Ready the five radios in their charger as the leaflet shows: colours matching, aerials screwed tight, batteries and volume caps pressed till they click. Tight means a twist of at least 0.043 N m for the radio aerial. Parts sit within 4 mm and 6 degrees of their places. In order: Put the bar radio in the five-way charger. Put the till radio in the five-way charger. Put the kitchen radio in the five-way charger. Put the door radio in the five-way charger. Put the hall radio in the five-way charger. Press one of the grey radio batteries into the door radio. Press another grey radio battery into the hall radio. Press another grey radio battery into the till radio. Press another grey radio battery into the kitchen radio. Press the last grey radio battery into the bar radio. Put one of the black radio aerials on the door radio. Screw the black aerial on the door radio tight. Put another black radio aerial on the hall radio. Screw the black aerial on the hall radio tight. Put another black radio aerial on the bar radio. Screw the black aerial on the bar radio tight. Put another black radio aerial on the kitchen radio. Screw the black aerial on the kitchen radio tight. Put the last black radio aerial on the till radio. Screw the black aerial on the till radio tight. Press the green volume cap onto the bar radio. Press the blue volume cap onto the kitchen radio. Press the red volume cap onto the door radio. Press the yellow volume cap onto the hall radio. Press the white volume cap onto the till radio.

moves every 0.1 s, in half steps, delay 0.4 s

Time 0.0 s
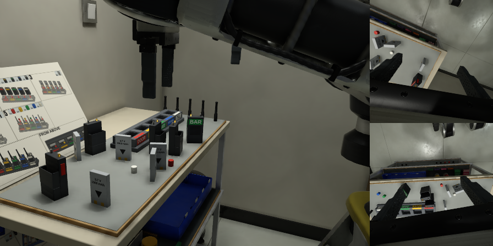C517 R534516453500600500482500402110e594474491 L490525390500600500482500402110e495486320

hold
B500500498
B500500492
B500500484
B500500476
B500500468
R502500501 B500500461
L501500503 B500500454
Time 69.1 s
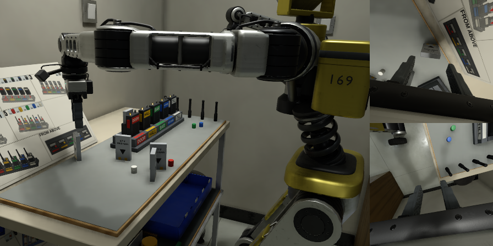C517 R547537560500600500409500541036e617499571 L426567461501600501455500589063e469509403

L500504500
L502524501500498500500
L502546501
L499550502500498500500
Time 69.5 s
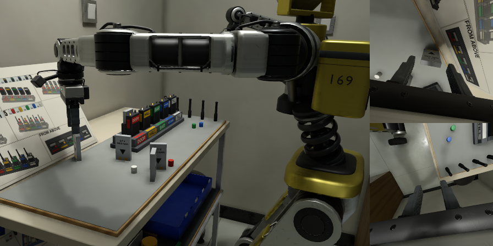C517 R547537560500600500409500541036e617499571 L424569460500600500453500588063e469509403

L499542502
L500522500
L501508498
hold
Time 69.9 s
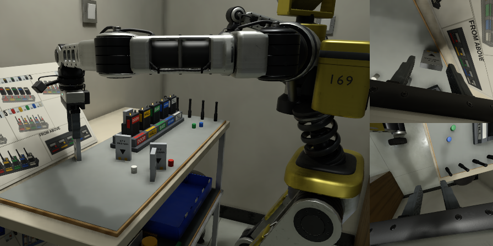C517 R547537560500600500409500541036e617499571 L425574460500600500452500588063e469512404

L500500500500500500460
L500500500500500500460
L500500500500500500460
L500500500500500500490
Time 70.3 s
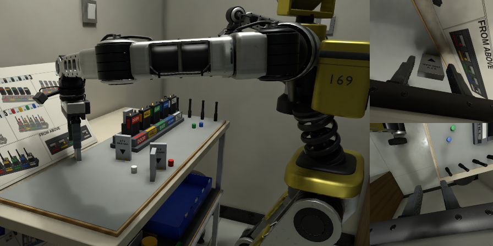C517 R547537560500600500409500541036e617499571 L425579460500600500452500588063e469514404

L500500500500500500490
L500500500500500500490
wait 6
L508480512500506500500
L519458528500514500500
L533444548500522500500
L544442561500530500500
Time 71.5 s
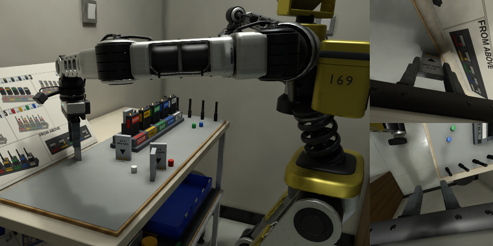C517 R547537560500600500409500541036e617499571 L425579460500600500452500588044e469514404

L552438568500534500500
L553436571500534500500
L552436572500534500500e508464548
L552438572501536498500e511462557
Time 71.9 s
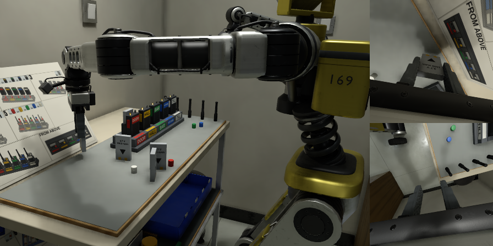C517 R547537560500600500409500541036e617499571 L429572466500600500460500592044e469511406

L551438570501534498500e514466554
L551442570500534500500
L551456570500534500500
L551476570500534500500
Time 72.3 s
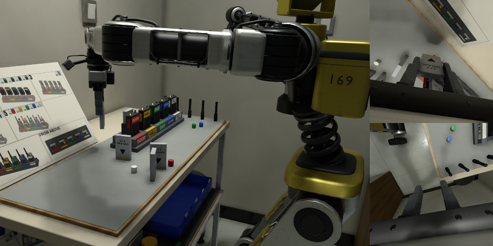C517 R547537560500600500409500541036e617499571 L440558481499600500485500599044e470504415

L549490569500534500500
L545504563500532500500
L534522547500522500500
L521536529502514501500
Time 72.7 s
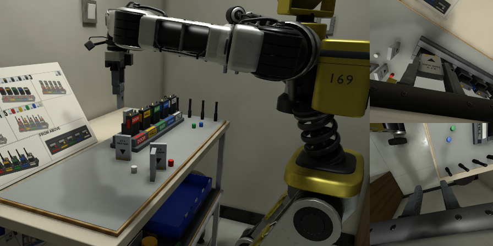C517 R547537560500600500409500541036e617498571 L452546498500600500514500599044e475498431

L510544514
L503544503500502500500
L500528500
hold
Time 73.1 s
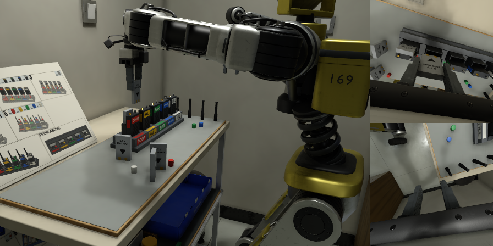C517 R547537561500600500409500541036e617498571 L461547509500600499532500595044e479498440

hold
hold
L503500499
L505504498
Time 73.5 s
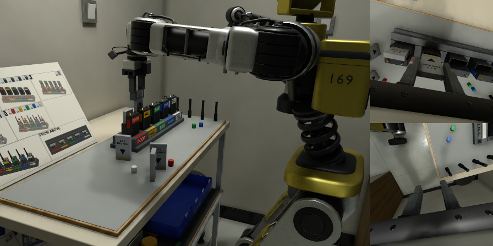C517 R547537560500600500409500541036e617498571 L462556510500600500535500594044e480502441

L507506498
L507508498
L504510500
L501512498
L500512500
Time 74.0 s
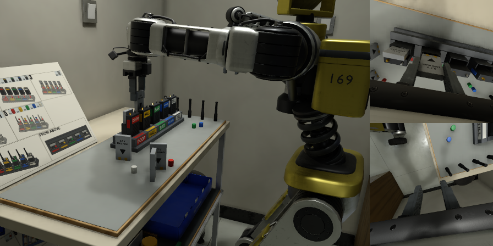C517 R547537560500600500409500541036e617498571 L463556510500600500535500594044e479503440

L500510500
L500510500
L500512500
L500512500
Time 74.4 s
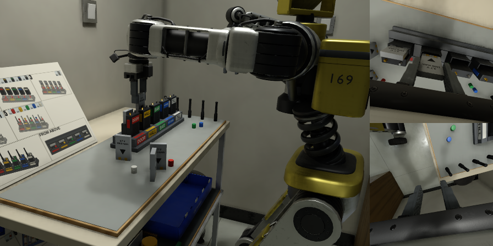C517 R547537560500600500409500541036e617498571 L463558510500600500535500594044e479504440

L500512500
L500510500
L500510500
L500514500
